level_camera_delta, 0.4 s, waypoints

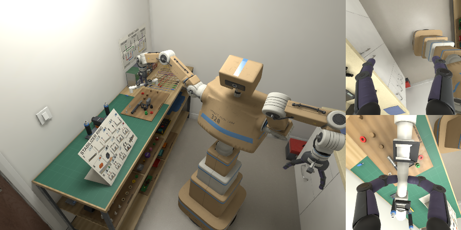R -233 923 1469, -1 100 0, 57 0 -82, 14, tips 0 -17 130, 0 14 130. L 577 782 510, 0 100 0, -75 0 67, 126, tips 0 75 146, 0 -74 147. Base. Camera 1164, 1 65 76, 100 -1 0

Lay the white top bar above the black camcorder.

R499501502500500500486t500515491i500478486 L499499503500500500500 B485443583
